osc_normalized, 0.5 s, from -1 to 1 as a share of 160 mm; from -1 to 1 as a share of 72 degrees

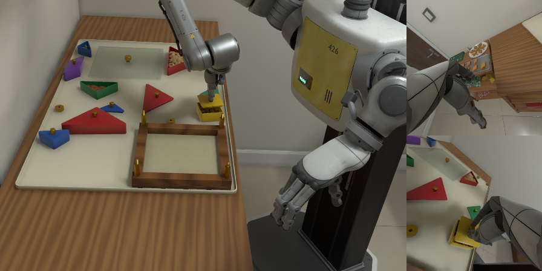R 331 -221 81, -2 -2 -100, -41 -91 3, 1, tips 17 38 134, 17 63 135, 7 49 68, -11 47 60. L 472 423 234, 0 0 -100, -100 0 0, 104, tips 9 10 133, 25 -112 135, 6 -113 135, -11 -113 131. Base. Camera 943 894 810, -39 -72 -57, -90 43 6

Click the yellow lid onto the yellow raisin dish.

[-0.005, -0.002, -0.123, 0.002, -0.007, 0.000, 1.00, 0.000, 0.000, 0.000, 0.000, 0.000, 0.000, 0.000, 0.000, 0.000, 0.000, 0.000, 0.000, 0.000, 0.000, 0.000, 0.000, 0.000, 0.000, -1.00, 0.000, 0.000, 0.000, 0.000, 0.000, 0.000, 0.000, 0.000, 0.000, 0.000, 0.000, 0.000, 0.000, 0.000, 0.000]
